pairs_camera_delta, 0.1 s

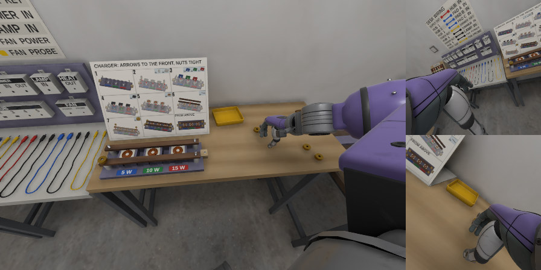R 243 16 581, 0 66 75, -18 -74 65, 37, tips 15 20 124, 24 73 125, 6 73 125, -10 41 66. L -389 183 6, 0 66 75, 53 64 -56, 96, tips 15 12 123, 21 -106 124, 4 -106 125, -13 -107 122. Base. Head -32 49. Camera 503, 0 -66 -75

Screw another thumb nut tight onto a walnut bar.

R: position x=+52 y=+3 z=+3 rotation rx=+0.0 ry=-1.1 rz=-1.4 grip=+1 thumb thumb_x=+0 thumb_y=+0 thumb_z=+0 index index_x=+0 index_y=+0 index_z=+0 middle middle_x=+0 middle_y=+0 middle_z=-1 ring ring_x=+0 ring_y=+0 ring_z=-1 | L: position x=+0 y=+0 z=+0 | base forward=+0 left=+0 turn_left=+0.0 | head pan=+0.1 tilt=-0.1
